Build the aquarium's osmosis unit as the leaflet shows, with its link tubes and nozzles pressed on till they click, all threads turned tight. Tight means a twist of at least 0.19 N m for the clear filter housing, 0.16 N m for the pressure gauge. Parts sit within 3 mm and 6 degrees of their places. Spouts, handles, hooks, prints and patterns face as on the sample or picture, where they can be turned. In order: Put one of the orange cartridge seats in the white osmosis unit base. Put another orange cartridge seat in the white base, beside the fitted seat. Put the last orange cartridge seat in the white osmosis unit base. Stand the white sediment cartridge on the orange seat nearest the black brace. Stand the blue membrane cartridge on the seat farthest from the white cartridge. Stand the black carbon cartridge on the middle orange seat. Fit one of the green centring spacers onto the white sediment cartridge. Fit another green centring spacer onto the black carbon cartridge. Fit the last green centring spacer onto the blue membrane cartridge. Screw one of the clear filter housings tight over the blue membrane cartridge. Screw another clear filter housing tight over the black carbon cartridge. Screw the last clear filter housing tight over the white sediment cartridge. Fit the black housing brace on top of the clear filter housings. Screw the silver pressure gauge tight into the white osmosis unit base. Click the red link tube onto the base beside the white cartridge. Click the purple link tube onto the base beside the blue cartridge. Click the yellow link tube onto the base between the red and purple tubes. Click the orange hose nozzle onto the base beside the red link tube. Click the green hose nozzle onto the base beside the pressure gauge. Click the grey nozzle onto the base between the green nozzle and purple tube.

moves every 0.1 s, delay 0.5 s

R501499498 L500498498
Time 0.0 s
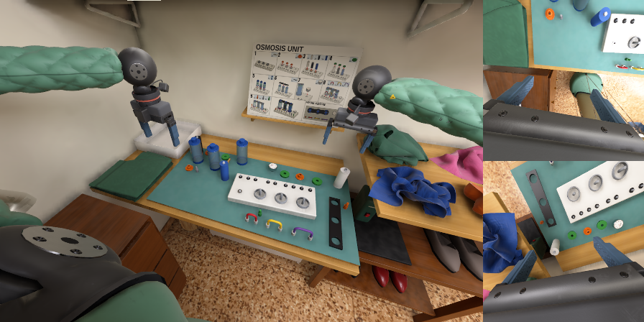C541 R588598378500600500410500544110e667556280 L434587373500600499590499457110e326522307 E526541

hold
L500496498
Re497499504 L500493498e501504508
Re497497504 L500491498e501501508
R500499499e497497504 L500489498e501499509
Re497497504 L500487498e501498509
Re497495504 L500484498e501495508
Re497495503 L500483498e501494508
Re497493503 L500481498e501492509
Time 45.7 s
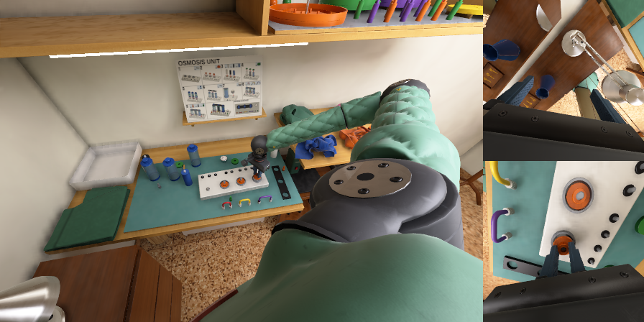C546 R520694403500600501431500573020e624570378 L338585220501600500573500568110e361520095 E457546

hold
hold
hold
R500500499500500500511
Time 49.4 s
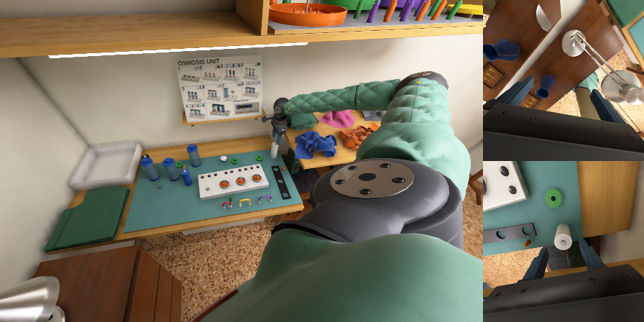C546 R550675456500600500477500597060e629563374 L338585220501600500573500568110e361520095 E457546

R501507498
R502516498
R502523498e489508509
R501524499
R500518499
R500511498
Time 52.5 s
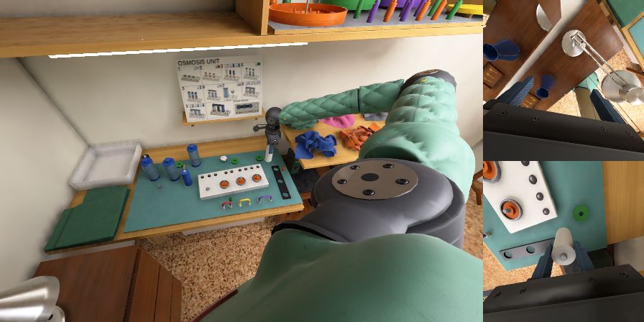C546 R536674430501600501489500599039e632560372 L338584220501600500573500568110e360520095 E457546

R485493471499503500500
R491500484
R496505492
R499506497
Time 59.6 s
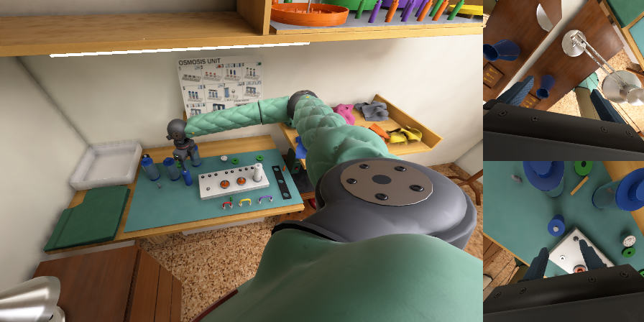C546 R431670400500600500533500595060e553590402 L339585219501600500573499568110e363519095 E457546

hold
hold
R501508500500499500500
R501517500
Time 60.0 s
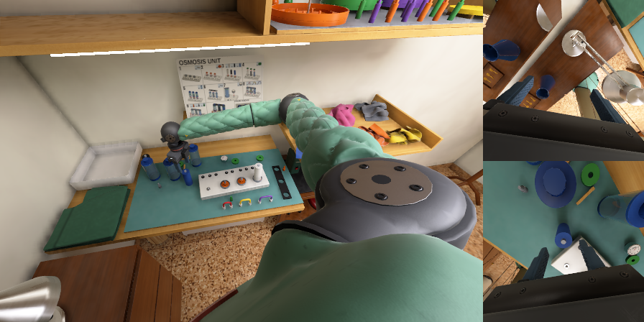C546 R427674400500600500533500594060e551592401 L339584219501600500573500568110e363519094 E457546

R501524500e490509498
R502525501
R502520500
R502513500
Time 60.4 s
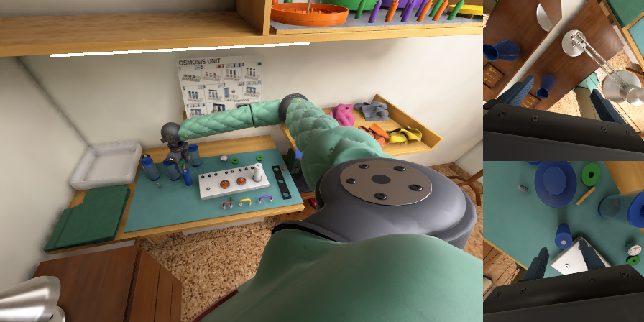C546 R427675400500600500532500595060e551592401 L339585219501600500573499568110e363519095 E457546

R501506500
R501503500
hold
hold
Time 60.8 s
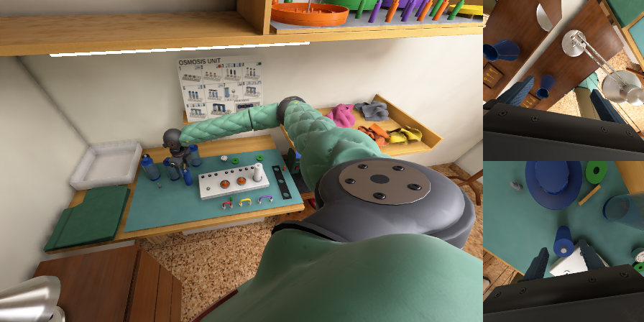C546 R427685400500600500532500595060e549596400 L339584219501600500573499568110e363519095 E457546

R501498500500500500471
hold
hold
R502499499
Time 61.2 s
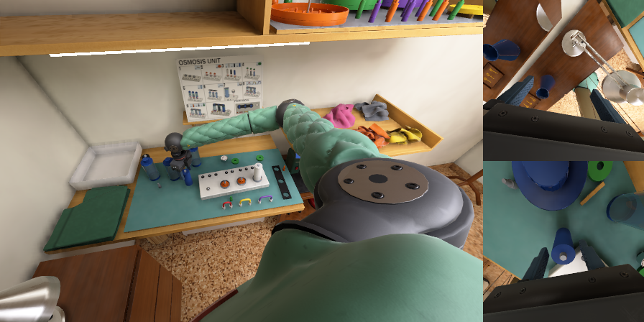C546 R427688400500600500532500595060e549597400 L339584219501600500573499568110e363519095 E457546

hold
hold
hold
hold
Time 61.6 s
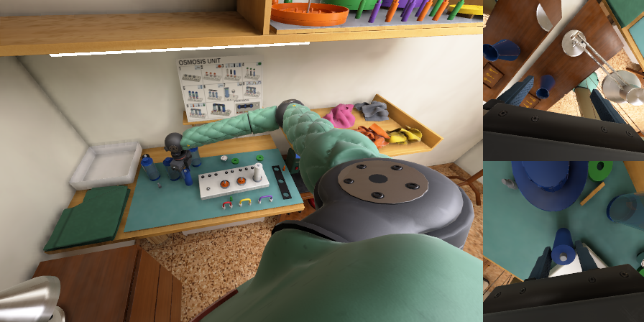C546 R427687400500600500532500595039e549597400 L339584219501600500573499568110e363519095 E457546

hold
hold
R503499500
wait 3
R503489500500500500490
R506478499
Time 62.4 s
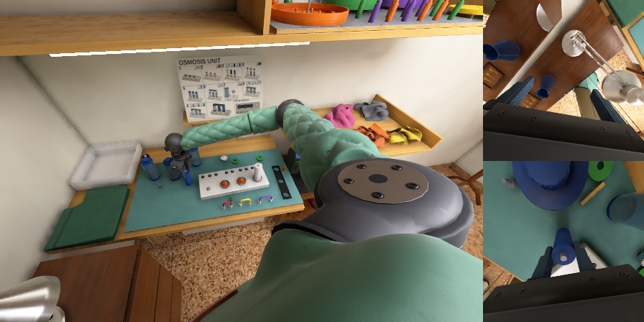C546 R427687400500600500532500595038e549597400 L339584219501600500573499568110e363519095 E457546

R517470498500499500500
R531468495500497500500
R544474493500494500500
R552481491500492500500
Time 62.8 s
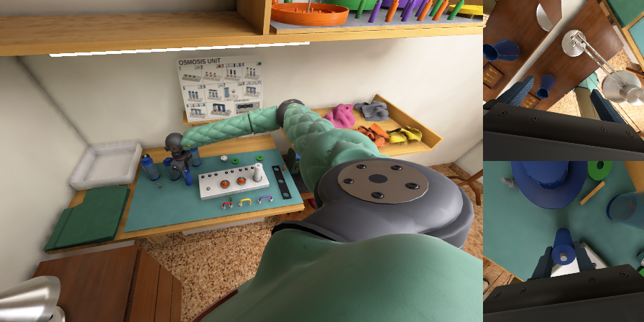C546 R428685400500600500532500595038e550596400 L339584219501600500573499568110e363519094 E457546

R554486491499491500500
R555487491499491500500e546482493
R555487491500491500500
R552487492500491499504
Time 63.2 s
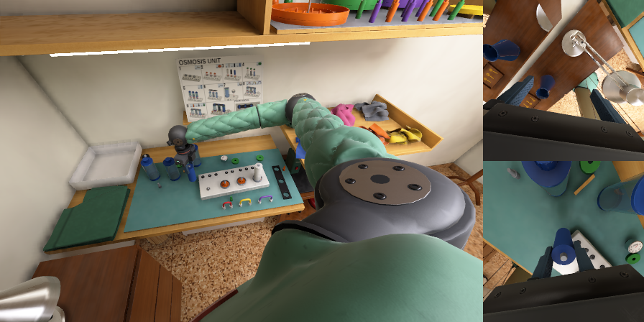C546 R439674398500600501527499596038e563589401 L340584219501600500573499568110e363519094 E457546

R545490493500493499500
R536494494500496500500
R523500496
R511506497
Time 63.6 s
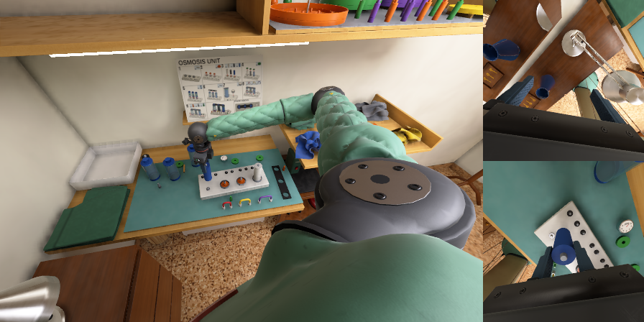C546 R462669395499600501514499599038e584581397 L339584219501600500573499568110e362519095 E457546

R504506499
R501503500
hold
R501499499
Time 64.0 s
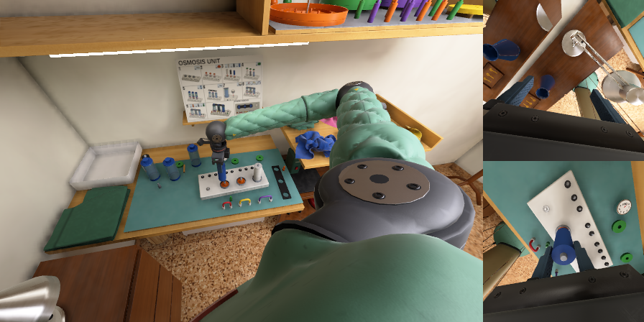C546 R477666393500600501507499600039e598577393 L339584219501600500573499568110e361520095 E457546

hold
hold
R500504500499499500500
R499510500
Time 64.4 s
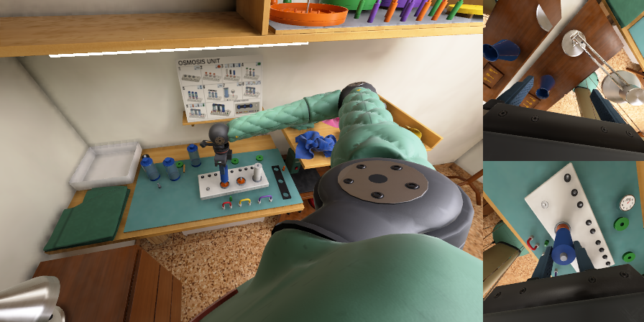C546 R478669392500600501507499600039e599577392 L339585219501600500573499568110e362520095 E457546

R499513500
R501513499500501500500
R502511499500508500500
R502507500501515500500
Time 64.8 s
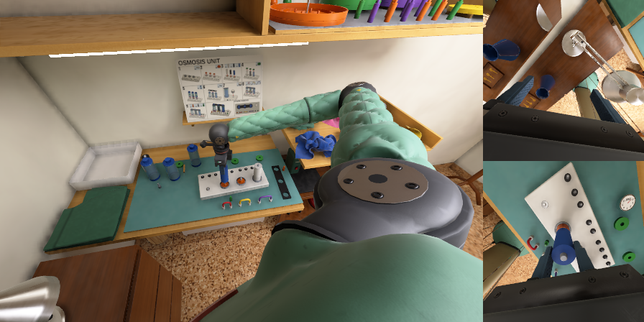C546 R477669392500600500507500600039e598578392 L339584219501600500573500568110e361520095 E457546

R501504500501518500500e494503502
R501503500500517500500e494503502
R501502500500511500500
hold
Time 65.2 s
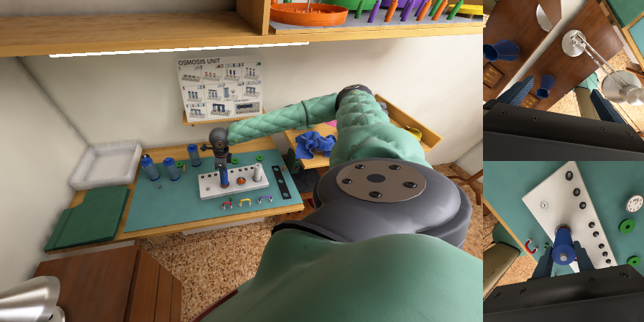C546 R477676392500600500514500599039e597580392 L339585219501600500573499568110e362520095 E457546

hold
hold
R501504499500508500500
R502506499500515500500
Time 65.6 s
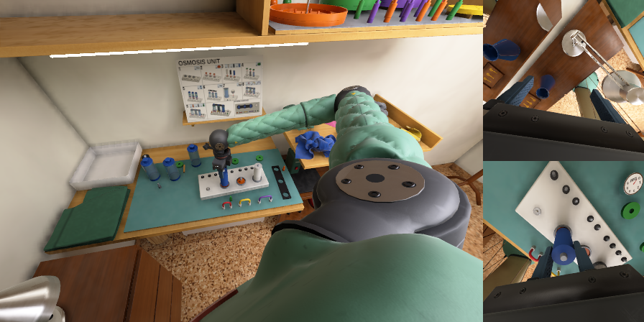C546 R477676393500600500533500594039e597581393 L339585219501600500573499568110e361520095 E457546

R502509499500519501500
R502511500500518501500
R501512500500511500500
R501511500
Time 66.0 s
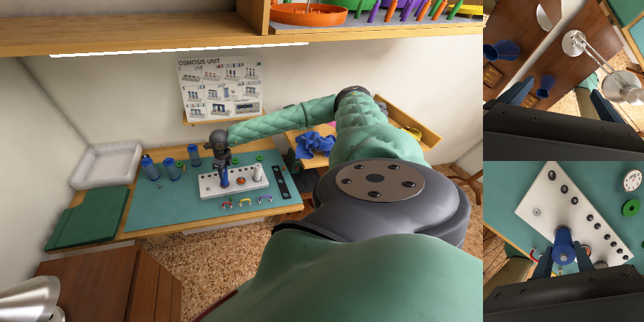C546 R477677393501600500541500591039e596581393 L339585220501600500573499568110e361520095 E457546

R502510500500501500500
hold
R502505500
R502501500
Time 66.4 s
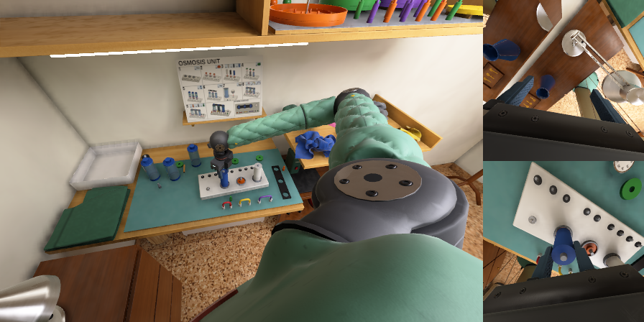C546 R477679393500600500557500582039e596583393 L338585220501600500573499568110e361520096 E457546

hold
hold
R502500499
hold
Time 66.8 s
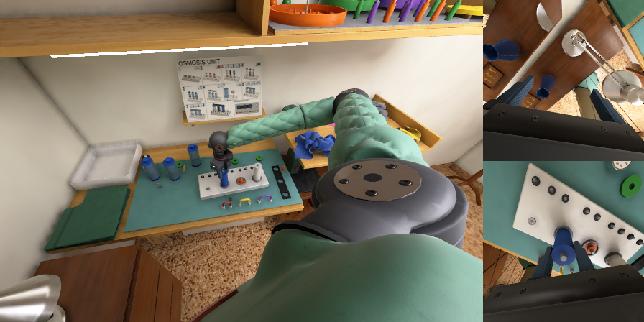C546 R477678393500600500558500581039e596583393 L338585220501600500573499568110e361521096 E457546

R502501500500500500510
hold
hold
hold
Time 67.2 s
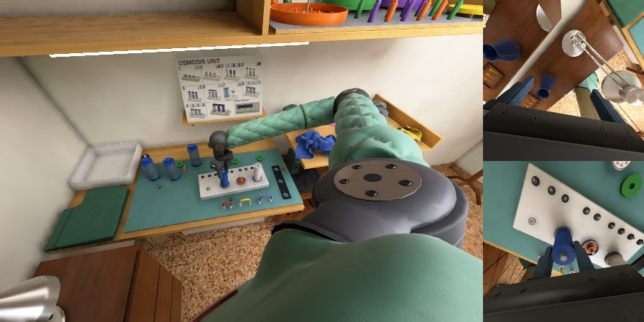C546 R477678392500600500558500581039e597583392 L339584219501600500573500568110e361520095 E457546

hold
R501498499
hold
hold
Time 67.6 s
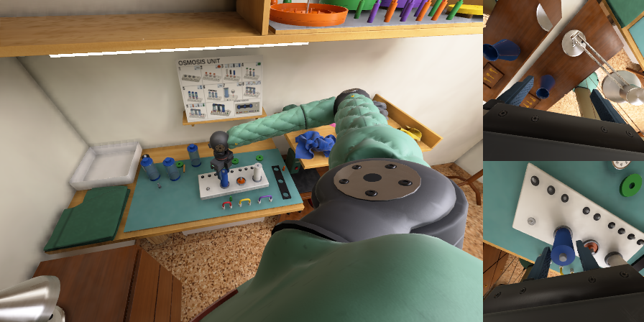C546 R477679393500600500558500581049e597583392 L339584219501600500573500568110e361520095 E457546

hold
R499489500
R496479501500500500511e495493504
R486473504500499500500
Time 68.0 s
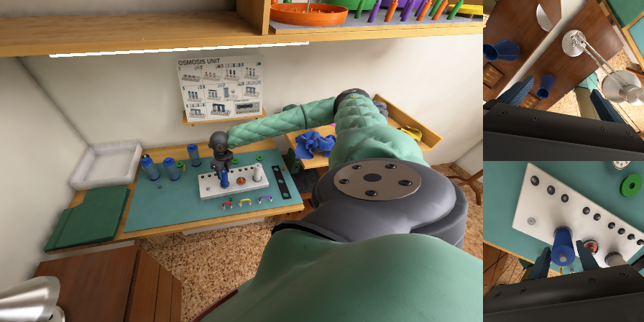C546 R477679392500600500558500581049e597583392 L339584219501600500573500568110e362520095 E457546

R473474508
R460482512500498500500
R452491515500497500500
R447495517500497500500
R447495517500497500500e445509513
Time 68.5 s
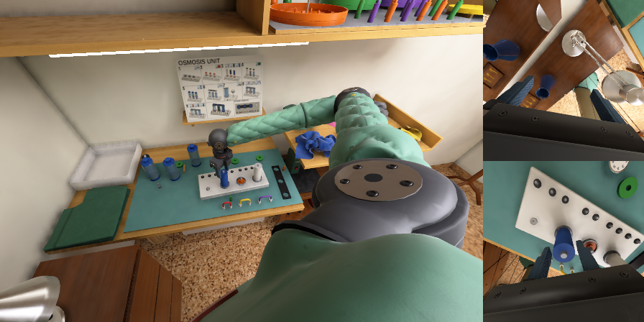C546 R475673393500600500558500581049e595580393 L339584219501600500573500568110e361520095 E457546

R449495516500496500500e446506511
R449494516501495501500
R449495515501496501500
R450494516500496501500
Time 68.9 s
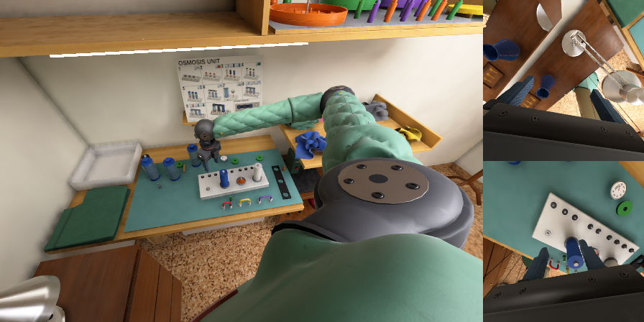C546 R457667399500600500555500583060e577584399 L339585220501600500573500568110e361520095 E457546

R449495516500495500500
R447495517501495500500
R448495517501496501500
R449494517500496501500
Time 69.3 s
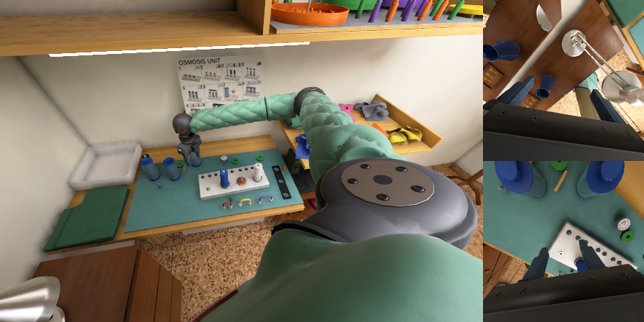C546 R435665405501600500550500587060e556587402 L339585219501600500573500568110e363519094 E457546

R450495516500496501500
R449494516501496501500
R450494516501496501500
R449495516501496500500
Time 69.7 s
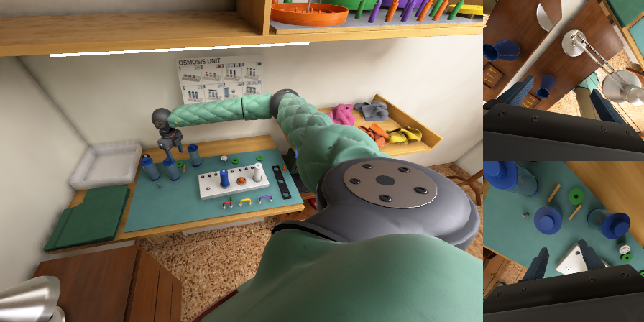C546 R411664413501600500544500590060e533588402 L339584219501600500573500568110e363519095 E457546

R452502516501497500500
R457509514501498501500
R470519510
R484526506
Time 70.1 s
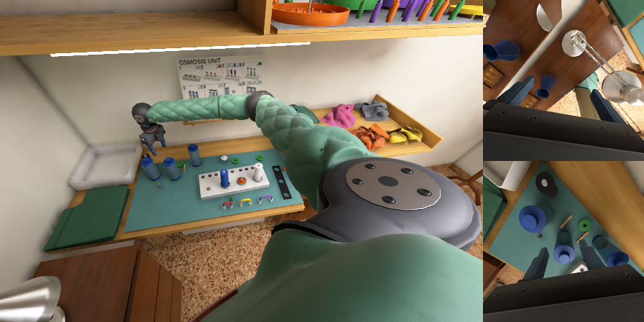C546 R389662420500600499539501592060e511588398 L340584219501600500573500568110e363519094 E457546

R495523504
R501514502
R502507500
R502504499
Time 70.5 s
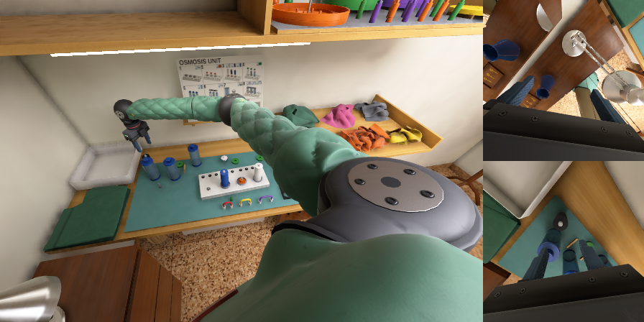C546 R369664426500600499535501594060e489589390 L340585219501600500573499568110e364519094 E457546

hold
hold
hold
hold
